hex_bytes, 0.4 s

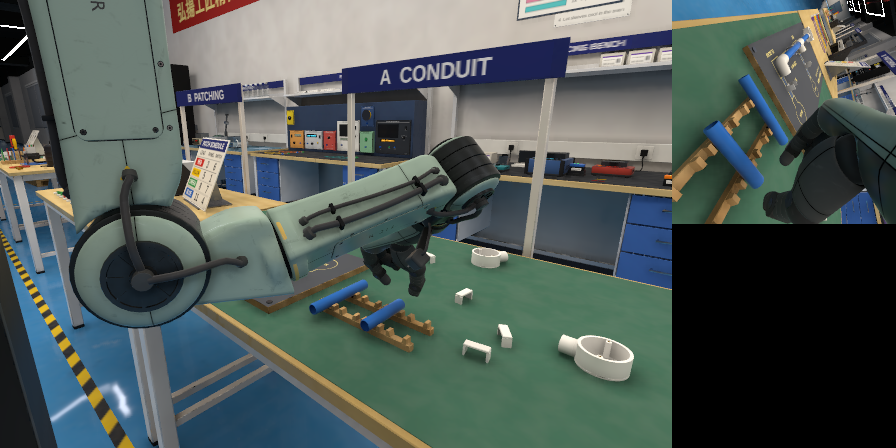R 105 271 591, 27 89 36, -74 -5 67, 22, tips 19 28 149, 20 85 150, 8 52 90, -13 48 79. Camera 337, 0 27 96, 100 1 0

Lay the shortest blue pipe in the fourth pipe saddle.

8327F986A800800800D098008008007F97EE801800800800800800800
